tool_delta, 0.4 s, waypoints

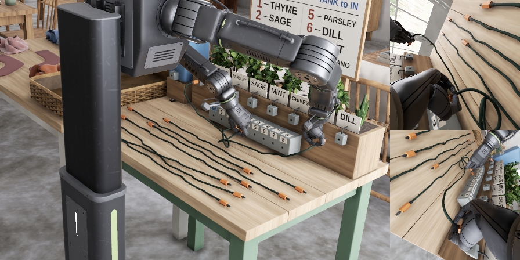R 401 699 1536, 45 89 1, -49 24 84, 0, tips 13 33 90, 16 47 91, 6 38 53, -9 36 47, -18 35 43. L 179 758 1744, 8 89 45, -76 -25 61, 0, tips 14 -33 90, 16 -46 91, 5 -37 53, -8 -36 47, -18 -35 42. Base. Camera 826, 2 39 92, 100 -4 0

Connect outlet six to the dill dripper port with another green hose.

R460502525495498482500t503510494i502490494m500501499r500500500l501499500 L476452539507498520500t505479485i505520485r499500500l501501501
